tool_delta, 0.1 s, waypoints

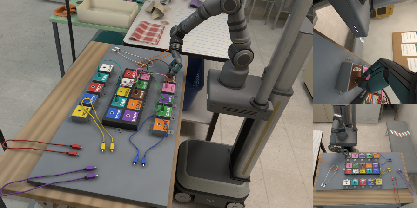R 131 708 1101, -50 78 -38, 56 -5 -83, 1, tips 11 30 104, 13 49 105, 5 38 53. Base. Camera 780, 6 63 77, 100 -9 0

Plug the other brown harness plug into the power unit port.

R499500500501500500501t500500500i500500500m500500500 B500499500
